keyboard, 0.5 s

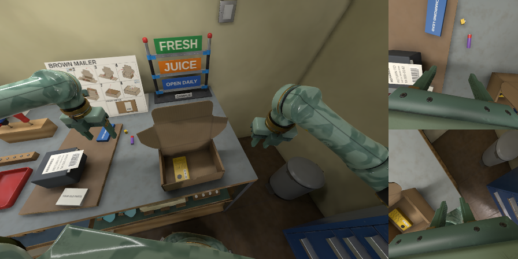R 235 404 271, 2 99 13, 99 0 -14, 30. L -347 404 308, 1 100 0, 100 -1 8, 77. Base. Head 8 50. Camera 1335, 0 77 64, 100 0 0

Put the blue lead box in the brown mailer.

L> a74 f8 w90 k1 e1
